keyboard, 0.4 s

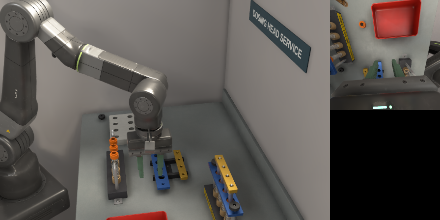R -52 683 823, -1 100 1, -99 -1 -15, 39. Camera 809, -1 51 86, 100 2 0

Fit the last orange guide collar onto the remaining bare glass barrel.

> d59 f36 s65
